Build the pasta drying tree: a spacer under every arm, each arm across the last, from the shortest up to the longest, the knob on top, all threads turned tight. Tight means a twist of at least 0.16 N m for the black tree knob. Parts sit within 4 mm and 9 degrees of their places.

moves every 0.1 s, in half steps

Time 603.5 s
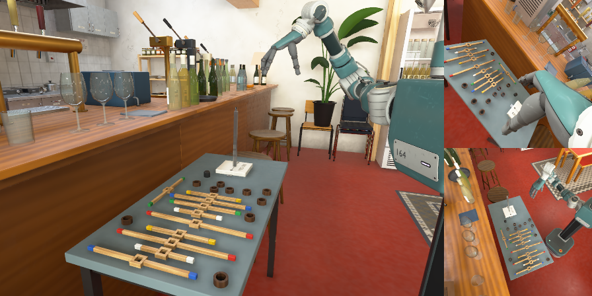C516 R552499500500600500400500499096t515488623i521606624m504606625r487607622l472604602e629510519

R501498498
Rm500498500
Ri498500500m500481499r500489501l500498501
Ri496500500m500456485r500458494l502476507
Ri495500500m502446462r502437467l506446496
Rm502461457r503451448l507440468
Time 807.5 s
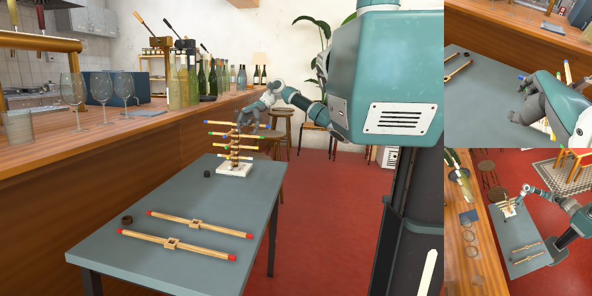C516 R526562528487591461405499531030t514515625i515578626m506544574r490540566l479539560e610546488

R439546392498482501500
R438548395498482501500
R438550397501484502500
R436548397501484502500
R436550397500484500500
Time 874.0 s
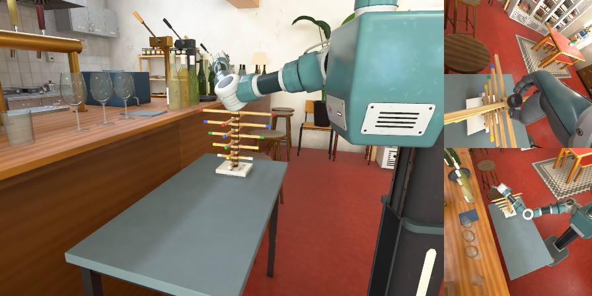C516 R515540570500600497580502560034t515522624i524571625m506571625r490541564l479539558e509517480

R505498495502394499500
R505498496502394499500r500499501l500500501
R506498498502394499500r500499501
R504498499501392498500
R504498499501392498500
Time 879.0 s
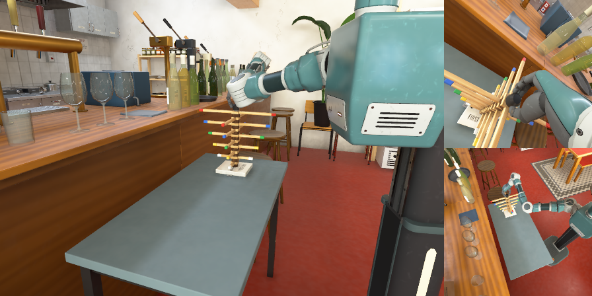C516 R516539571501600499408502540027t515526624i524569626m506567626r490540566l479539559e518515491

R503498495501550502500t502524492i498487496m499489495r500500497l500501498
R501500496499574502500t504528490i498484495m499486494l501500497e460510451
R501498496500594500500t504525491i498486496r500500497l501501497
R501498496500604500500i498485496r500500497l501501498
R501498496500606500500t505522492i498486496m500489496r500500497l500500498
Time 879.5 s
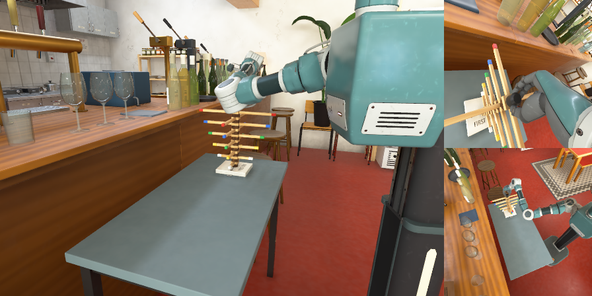C516 R516540570500600497462503592023t513528624i524567625m505565625r491540561l479540555e508519478

R499498496500606500500t505520494i498487497r500500497l500500498
R499498498499606498500t504518495i498489497m500491497r500500497l500500498
R499498498499606498500t504517495m500492497l500501498
R499498498500606500500t504515496i498491498m500493498r499501498l500501498
R499498498500606500500t503514496m500494498
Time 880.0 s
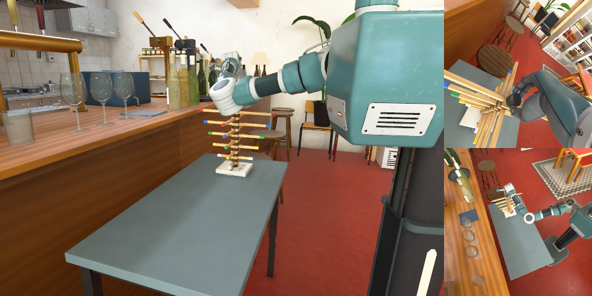C516 R516540570500600496554503584024t514527624i524567625m506565625r490540558l479541552e504519472

R500500500499606498500t504513497i499492498l500501499
R500500500499606498500r500501499l500501499
R500500500500602500500t503510498i499494499m500496499
R500500500502586499500t501504500i499498500m500499500
R502500499499566498500t501500500i500501500m500501500r500499501l500499501
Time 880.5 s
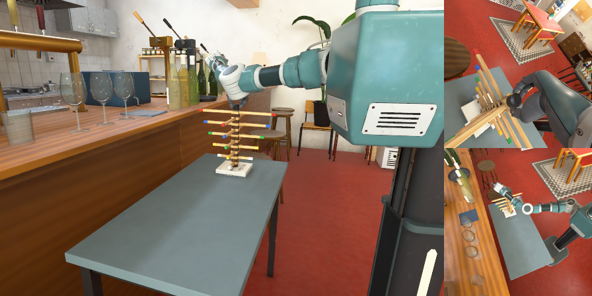C516 R515539570500600498599500513025t513526624i524567626m505566625r490541557l478542551e512508486

R504500499500538500500t501499500i500502500m500501500
R503498497500514500500t501498500i500502500m500501500
Ri500503500m500502500
Rt501497500i500504500m500503500
hold
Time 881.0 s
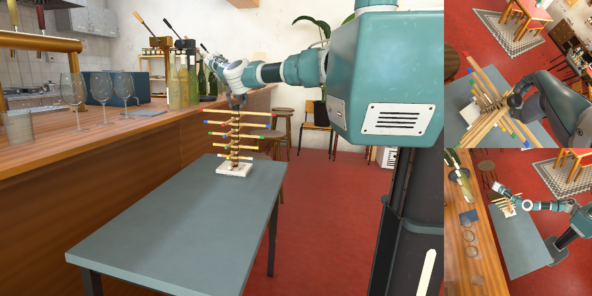C516 R515539570501600498600499502033t514523624i524572626m506570625r490540558l478541552e515504491

Rt500498500m500502500r500500502l501500502
R503498497500488500500m500502500l501498503
R505498495500464500500t501500500i500499500m501501500r500500504l501499505
R502500493501438502500
R502498493501414502500r500500502l500500503
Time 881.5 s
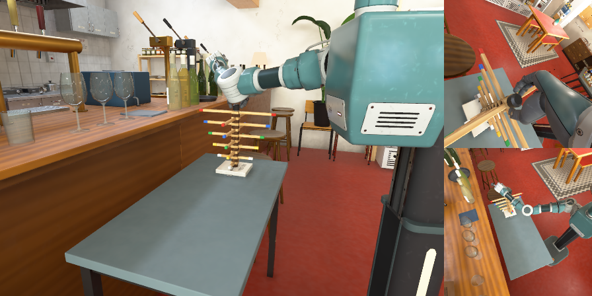C516 R515540570499600497594502534035t515522624i524572626m506571626r490540562l479539557e511510485

R503498495500400500500r500500502e467552434
R505498496501394498500r500500502l500500502
R505498496501394498500r500500502
R505498496502394499500r500500502
R504498499502394499500r500500502
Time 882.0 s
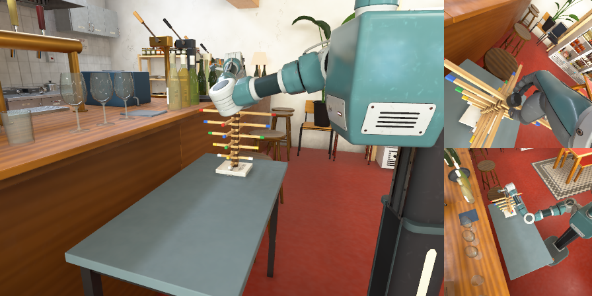C516 R515540570500600496525503597035t515522624i524572626m506571626r490540565l479539559e504520471

R504498499502394499500
R504498499502394499500
R503498497500394500500e526480551
R501498498500394500500
R501498498500392500500
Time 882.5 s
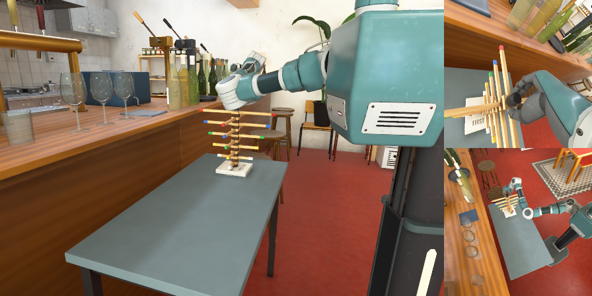C516 R515540570501600498434502575035t515522624i524572626m506571626r490540566l479539559e509516480

R501498498500402500500t500505500i500494500m500495500
R503498495500422500500e548482560
R500498494498450501500t500505500i500495500m500495500
R502498493498482501500t500502499i500496499m500499499
R503498495498512501500t501512497i499492498m500495498r500500498l500500498
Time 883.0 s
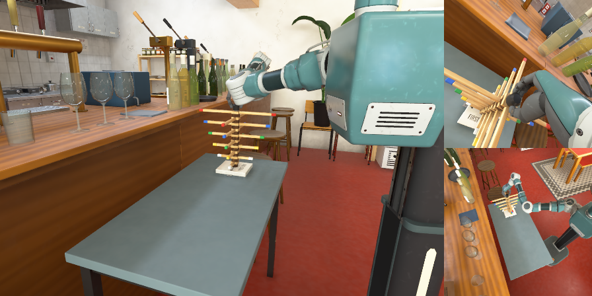C516 R516540571501600499407501537026t515526624i524568626m506567625r490540566l479539559e518513491

R503498495500538500500t502519494i498489496m499491496r500500497
R502498493500564500500i498489497r500500497l501500497
R503498495500586500500t502514496i498491497m500493497r500500497e456512446
R503498495500600500500t503516495i498489497m500492497r500500497l501501498
R501498496500604500500t503519494i498488497m500491497r500500497l500500498
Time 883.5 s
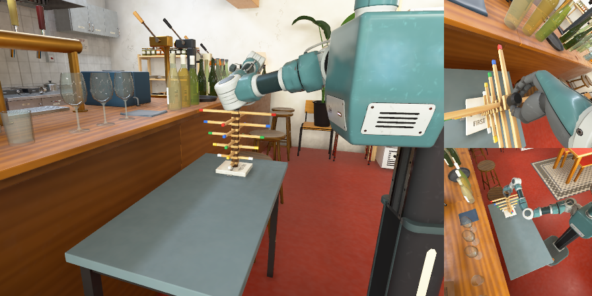C516 R515540570500600498453502588023t514528624i524568625m506566625r490540561l479540555e508516479

R501498496500604500500t503522493i498486496m500489496r500500497l500500498
R501498498500604500500t504523492i498485496l500500498
R501498498499606498500r500501497l500501498
R501498498499606498500t503522493i498487496l500501498
R501498498499604498500t503520493m499491496
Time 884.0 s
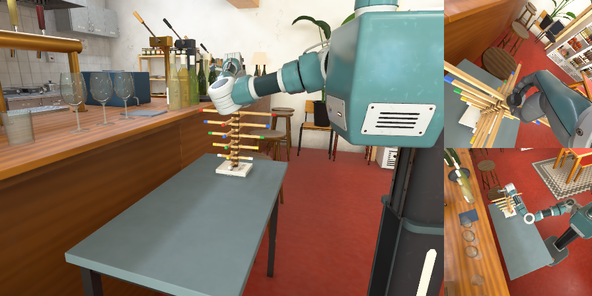C516 R515540570501600497546503589023t515528624i524567625m506566625r490541557l479541552e503518470

R501498498500604500500t503519494i498488497m499491497r499501499l500501499
R502498499500606500500t503517495i498489497m500493497l500501499
R502498499500606500500i498490497r500501499
R502498499500596500500t501509498i499495499m500497499
R504498499501576502500t501500500i501500500m499500500r500499500l500499501
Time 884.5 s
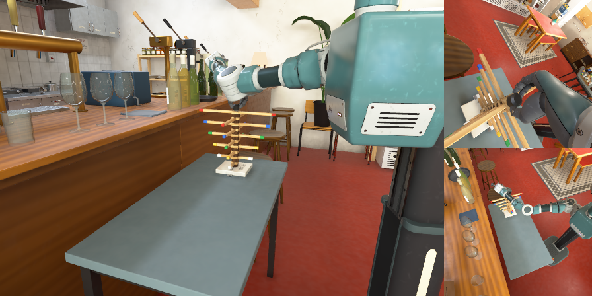C516 R515540570501600498598499518024t513527624i524567625m506566625r490542556l478542551e510509485

R503498497501550502500t501500500i500501500m500501500r500499501
R503498497499524502500t502499500i500502500m500501500
Rt502499500i500503500m500502500
R503498495t501499500i500503500m500503500
Rt501498500i500503500
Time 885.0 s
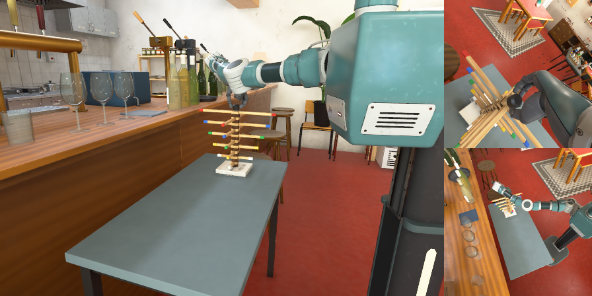C516 R515539570500600497600500502031t514524624i524570625m506569625r490541557l478541552e515503491

R503498495500488500500t501498499
R501498496500466500500
R500498494500440500500m500501500r500500502l501500501
R500498494502418501500t500500501r500499503e457552435
R503498495502406499500r500500505l501498503
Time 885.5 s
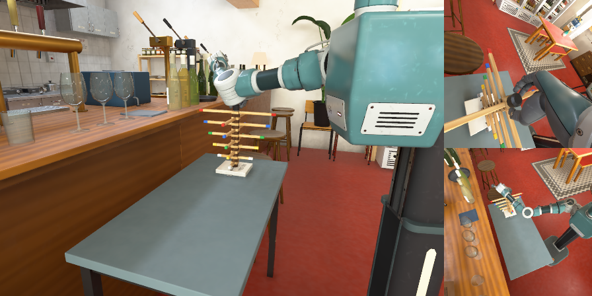C516 R515540570499600497587502549034t515522624i524572625m506571625r490540560l479541553e508512481

R503498495502402499500m501501501r500500504l501497503
R505498496502400499500r500500502l500499505
R506498498502400499500r500500502
R504498499501400498500r500500502l500501503
R503498497499400498500r500500502
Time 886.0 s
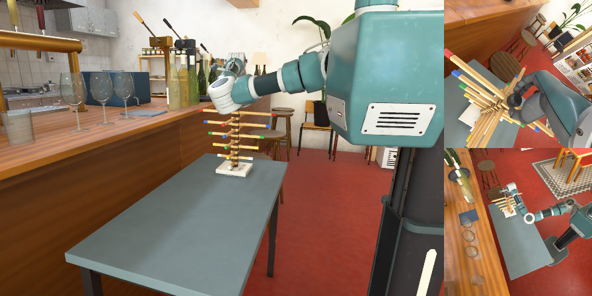C516 R515540570501600497514503599035t515522624i524572625m507572626r490540564l479539559e503518470

R503498497500400500500r500500502
R504498499502400499500
R502498499502400499500e529482554
R501498498500400500500
R501498496500410500500t500505500i500495500m500494500
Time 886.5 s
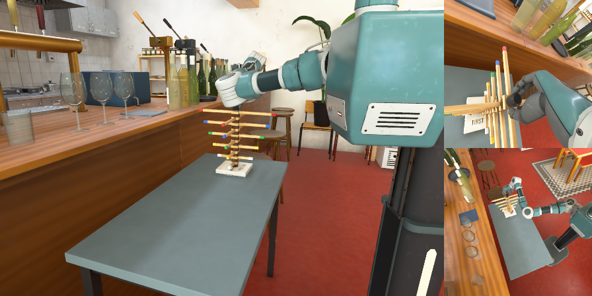C516 R515540570501600498437502578035t515522624i524572625m507572626r490540566l479539559e508514481

R501498496500426500500
R501498496498454501500t500505500i500494500m500495499
Rt500505499i499497499m500497498
R503498495500512500500t501517495i498491497m499492496r500501498l500500498e495496495
R503498495500536500500t502527491i498487496m499487495r500500497
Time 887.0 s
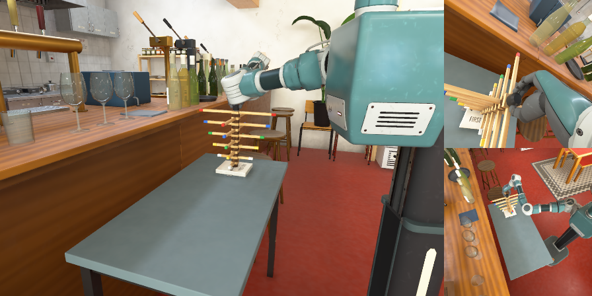C516 R515540570501600498418502557024t515528624i524568625m506567625r490541565l479539558e513512487

R501498496500558500500t503524491l501500497
R501498496500578500500t504525491i498486496m500486495r500500497
R501498496500590500500t504524492m500487495r500500497l501501498
R501498496500594500500t503523493i498487497m500488496r500500497l500500498
R501498496500596500500t503521493i499488497r500500497l500500498
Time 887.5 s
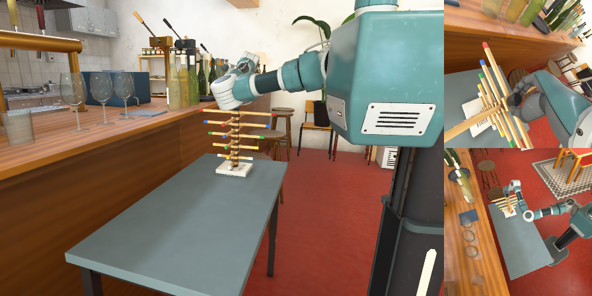C516 R515540570500600497470503595024t514528624i524567625m506566625r491540561l479540555e505516474

R501498496500596500500t503519494i499489497m499489496l500500498
R501498498500586500500t503516495i499490497m499491497r499501497l500501498
R501498498501570498500t503515496i498491498l500501498
R501498498501546498500t503514496m500492497
R501498498500522500500r500501499l500501499
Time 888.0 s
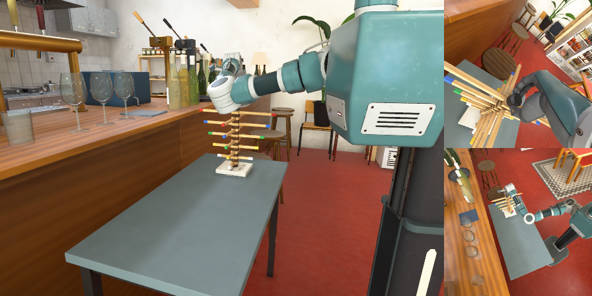C516 R515540570501600498539502592024t514527624i524567625m506566625r490541557l478541552e502518470

Ri499492498l500501499
Rm500492498r500502499
hold
Rt504516496
hold
R499498496
hold
Rt504514496
hold
Rm500493497
R501498498500504500500t505517495i498491497m500491496
R501498498500528500500t506528490i498485495m499486494r500500501l500500501
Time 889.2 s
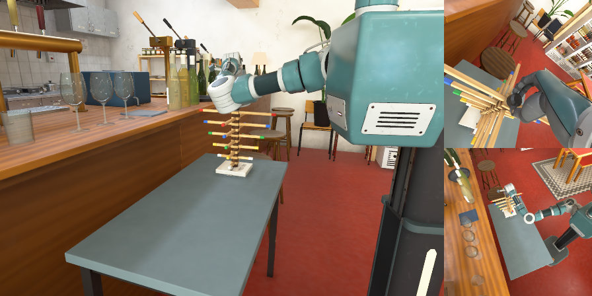C516 R515540570501600497540502591024t514527624i524567625m506566625r490543556l478542551e503517470

R501498496500552500500t507534486i497482494m499483493
R501498496500564500500t507535485i497482494m499482493
R501498498500568500500t509534486i497481494r500500499l501500499
R501498498498568501500
R501498498499564502500
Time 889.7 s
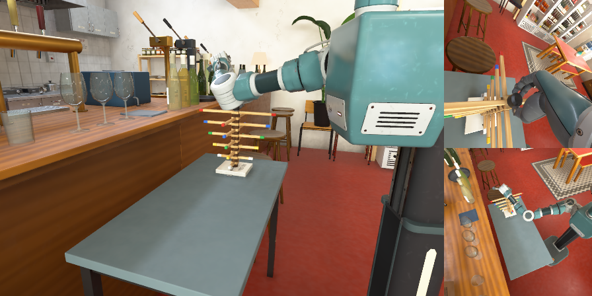C516 R515540570501600497582501557021t509529623i525565625m505566625r490543556l478542551e506514477

R503498495501542502500t514534486m500481492
hold
Rt517534485
hold
R503498495498500501500t513526490i496487495m500485494
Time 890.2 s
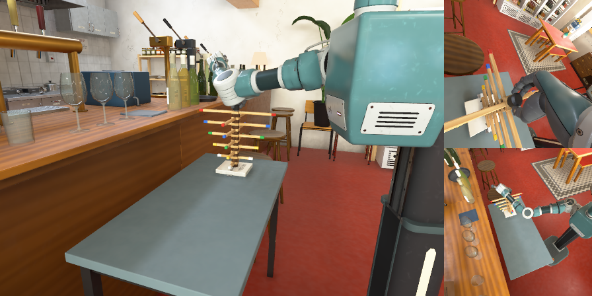C516 R515540570501600498591500542021t509529623i526565625m505566626r490543556l478542551e507512480

R503498495498492501500t504509498i498495499m500495499
R503498495500482500500t498500500i500499500m500501500
R503498495501478502500t499499500i500501500m500501500
R503498497501478502500t499499500i500501500m500502500
R501496498500482500500t500498500i500501500m500502500
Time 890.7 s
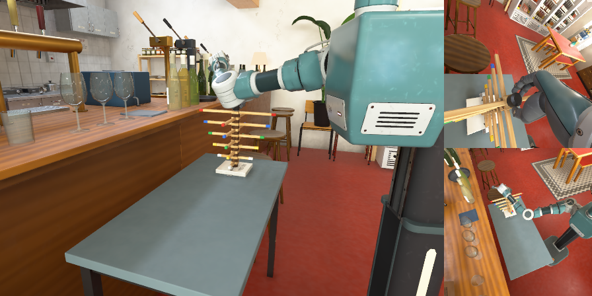C516 R515540570500600497584501554026t508527624i526568626m506569626r490543556l478542551e506514477

R501494498500486500500t501494500i499504500m500505500r500499502l500499501
R501490498500488500500t503489500i498511499m500510499r500497503e495490497
R503482497500486500500t505490500i498511499r500498506l500498505e494488493
R503468495500476500500i499506500m501504500l500499504e494490493
R506458492502466499500t503498500i499501500r500500503e491492490
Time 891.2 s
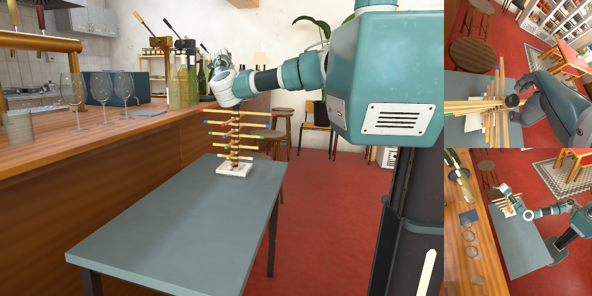C516 R515536570501600497575502567048t513516624i524579625m506579625r490540561l478540555e504513475

R511458480500460500500r500500502l500500502
R515462465500456500500t501500501r500500502
R524472444500456500500r500500502
R531482425500458500500r500500502l501500502
R534486420500460500500r500500502
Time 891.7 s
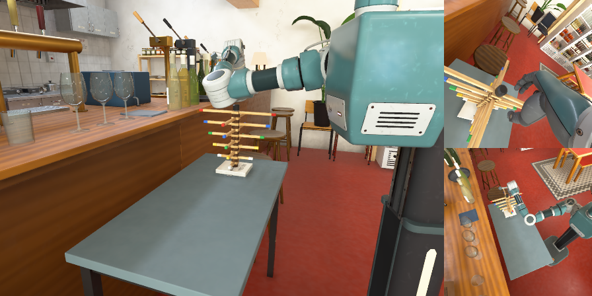C516 R519528559500600497544503590048t514515625i524578625m507578626r490540565l478540557e498513464

R534488426500462500500
R526492445500472500500l500500501
R516496467500482500500
R508498483
hold
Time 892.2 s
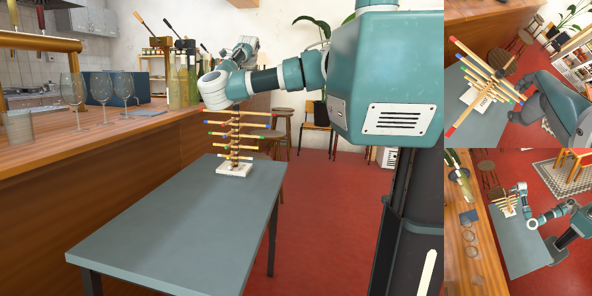C516 R524526547500600497522503597048t514515625i524578625m507578626r490540566l479539559e495513456

hold
hold
hold
hold
hold
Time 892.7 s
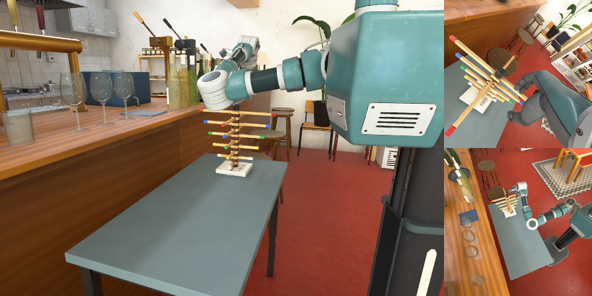C516 R524526547500600497523503597048t514515625i524578625m507578626r490540566l479539559e495513456

hold
hold
hold
hold
hold
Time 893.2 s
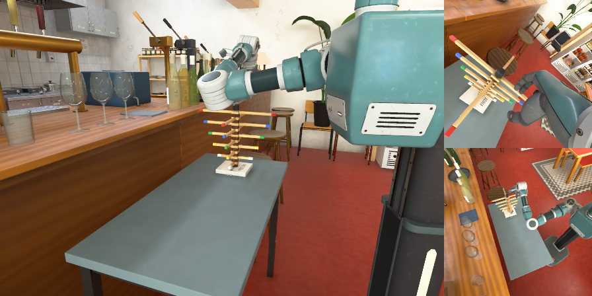C516 R524526547500600497523503597048t514515625i524578625m507578626r490540566l479539559e495513456

done
